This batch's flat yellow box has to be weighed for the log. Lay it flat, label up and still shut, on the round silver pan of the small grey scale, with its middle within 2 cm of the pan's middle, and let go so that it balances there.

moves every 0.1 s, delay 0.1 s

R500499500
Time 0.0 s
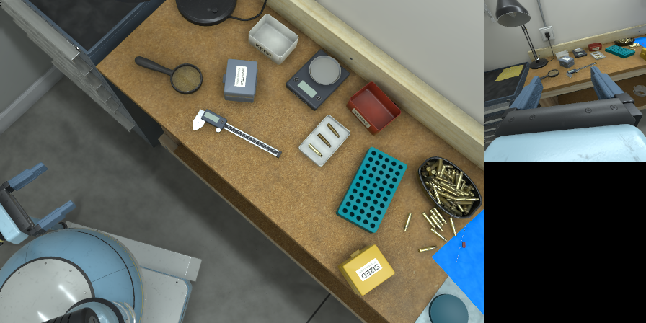C576 R406711291575514565565499424094e408657163

R504498500
R510496499499501501500
R523494498499503502500
R536491497498504502500e505507483
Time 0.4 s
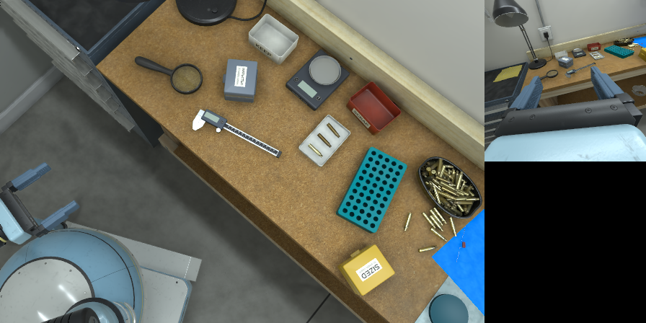C576 R409710291575516564565499424094e408657161

R548490496497506502500e505508482
R554489496496507502500e502507484
R556490496496508502500e499505489
R557491494496509502500e497502494
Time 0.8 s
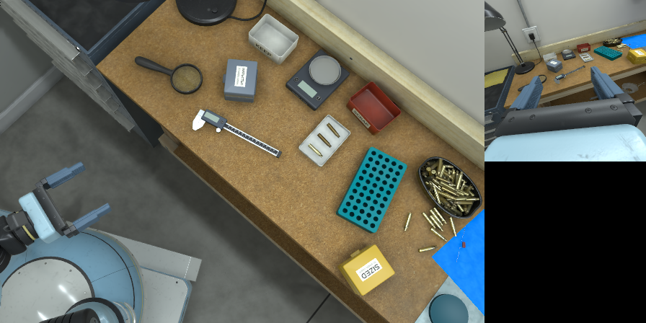C576 R430707289580521556558497418094e409660154

R557492494495510502500e495500500
R558493494495510502500e494497504
R558496493496510502500e493496508
R558498492496510501500e493495511
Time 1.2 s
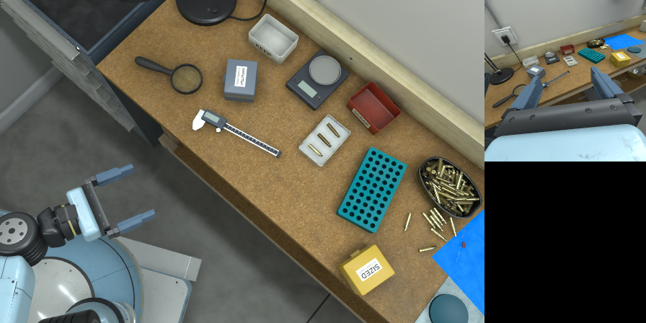C576 R455704286586527543546493411094e408661153

R557501490496509501500e494494513
R557502490496508502500e495494514
R556504488497508502500e495493516
R555507488497507502500e496493518
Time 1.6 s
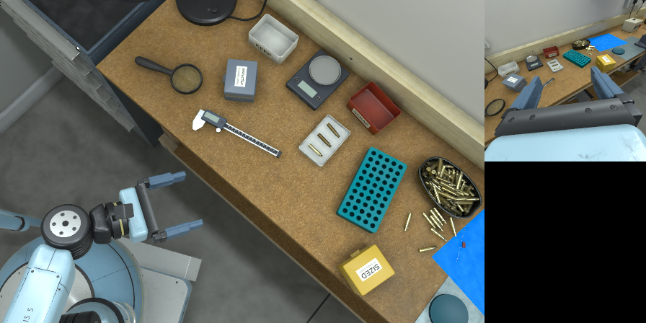C576 R479705282590532530535489407094e405658158

R555509486497506503500e498493519
R554511485498505503500e499493519
R553513484498503503500e499493520
R552516483498502504500e500493522
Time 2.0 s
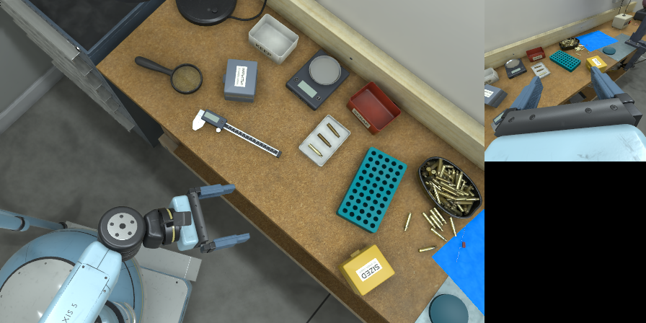C576 R502710275591537521528487405094e405656166

R550518482499501505500e501494523
R549520481499500505500e502494525
R548521480499498505500e502494528
R547523480500496506500e502493534
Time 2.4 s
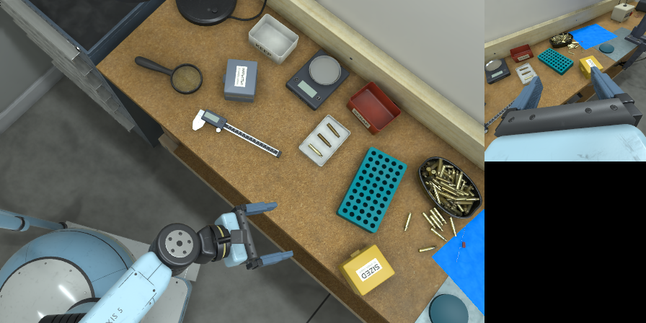C576 R524718267588544520528487405094e405653175

R543524479500495507500e502493540
R538523480500495507500e501493550
R528517485500496505500e500495550
R516510491500497503500
